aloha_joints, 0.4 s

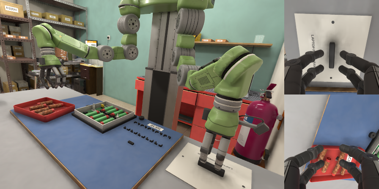R joints 18 -4 76 39 131 152 -10, 517 -280 112, 0 23 -97, -40 89 21, 32, tips 19 -24 146, 18 24 147, -18 24 146, -18 -24 146. L joints 37 -6 58 58 55 -142 -162, 430 463 46, 0 1 -100, 100 -1 0, 32, tips 18 24 146, 18 -24 147, -18 -25 147, -18 24 146. Torso joints 684. Base. Camera 837 487 314, -78 -55 -28, -59 80 9
[0.647, -0.099, 1.009, 1.010, 0.961, -2.479, -2.830, 0.25, 0.018, 0.024, 0.146, 0.018, -0.024, 0.147, -0.018, -0.025, 0.147, -0.018, 0.024, 0.146, 0.312, -0.074, 1.323, 0.683, 2.279, 2.644, -0.168, 0.25, 0.019, -0.024, 0.146, 0.018, 0.024, 0.147, -0.018, 0.024, 0.146, -0.018, -0.024, 0.146, 0.684, 0.000, 0.000, 0.000]

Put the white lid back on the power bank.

[0.649, -0.088, 0.944, 1.023, 0.903, -2.399, -2.899, 0.25, 0.018, 0.025, 0.146, 0.018, -0.025, 0.147, -0.018, -0.024, 0.147, -0.018, 0.024, 0.146, 0.246, -0.414, 1.378, 1.051, 2.264, 2.644, 0.168, 0.28, 0.019, -0.026, 0.146, 0.018, 0.026, 0.147, -0.018, 0.026, 0.146, -0.018, -0.026, 0.146, 0.684, 0.000, 0.000, 0.000]
